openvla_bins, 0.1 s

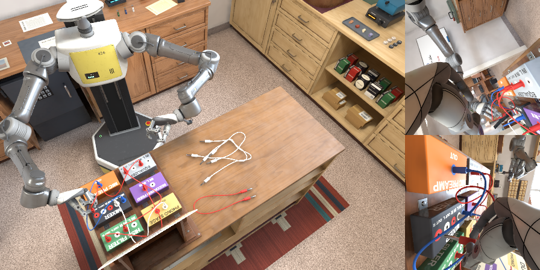R -461 316 1186, 63 74 23, 61 -65 45, 0, tips 18 39 122, 19 63 124, 7 49 68, -11 47 60. L -224 25 1299, -36 89 -28, 93 32 -19, 13, tips 16 -30 122, 18 -71 123, 7 -47 80, -11 -43 71. Base. Camera 1288, 2 -55 -83

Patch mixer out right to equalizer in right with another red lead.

128 129 129 127 134 124 0 128 128 128 128 128 128 128 128 128 128 128 128 128 128 128 128 128 128 31 128 128 128 128 128 128 128 128 128 128 128 128 128 128 128
